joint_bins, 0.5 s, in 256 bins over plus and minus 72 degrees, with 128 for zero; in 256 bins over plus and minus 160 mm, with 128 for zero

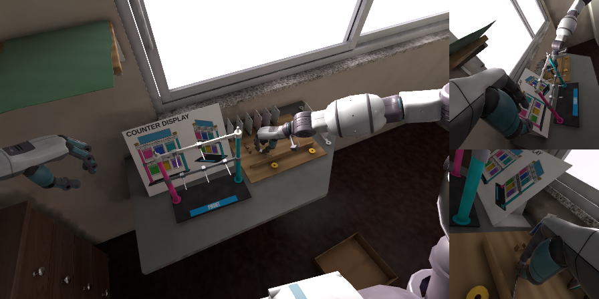R joints 115 35 -115 96 61 -18 30, 771 10 38, 11 15 -98, 60 78 18, 0, tips 21 42 154, 24 71 156, 8 55 92. L joints 119 104 -74 105 128 -71 -45, 507 584 419, 15 -14 -98, -69 70 -21, 24, tips 21 -35 153, 30 -80 155, 6 -80 155. Torso joints 429. Base. Camera 132 279 865, 63 -9 -77, -21 -98 -5

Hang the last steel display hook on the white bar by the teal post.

131 129 128 130 131 126 127 0 129 130 128 129 126 128 128 128 124 128 128 128 128 128 128 128 53 128 128 128 128 128 128 128 128 128 128 128 128 128
